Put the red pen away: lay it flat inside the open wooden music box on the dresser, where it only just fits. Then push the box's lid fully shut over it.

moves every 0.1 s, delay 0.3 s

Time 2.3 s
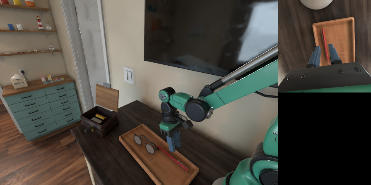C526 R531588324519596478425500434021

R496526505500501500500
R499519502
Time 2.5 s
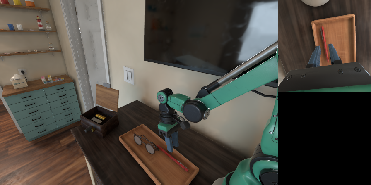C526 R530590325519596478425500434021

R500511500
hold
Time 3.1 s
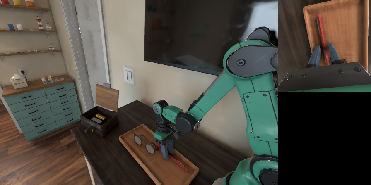C526 R528602328519596478424500435021

hold
hold
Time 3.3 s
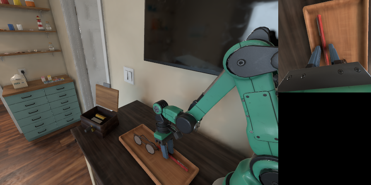C526 R528602328519596478424500435021

hold
hold
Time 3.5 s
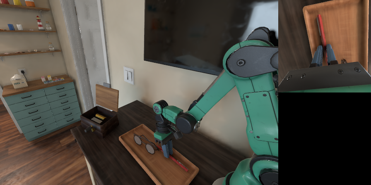C526 R528602328519596478424500435011

hold
R500489500
R499476500500499500500
R494461502500494500500
R487453504500486500500
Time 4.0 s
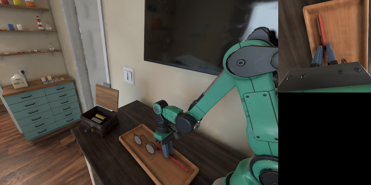C526 R528602328519596478424500435010

R475455509500472500500
R463464513500459500500
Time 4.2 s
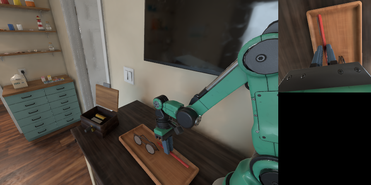C526 R528596328519596478425500434010

R456472516500453500500
R455477516500452500500
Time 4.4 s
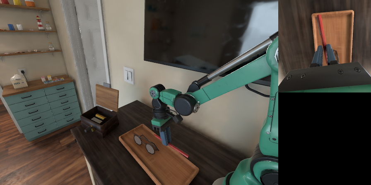C526 R524585329522596481434500425010

R454482516500451500500
R454488516500451501500
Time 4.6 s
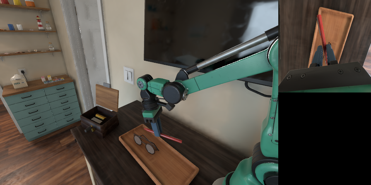C526 R516578332527595488461500408010

R455493516500451501500
R456498516500452500500
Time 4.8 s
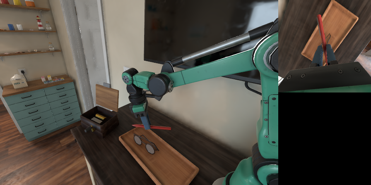C526 R506573336530595498495500400010

R454502517500450500500
R455504516500450500500
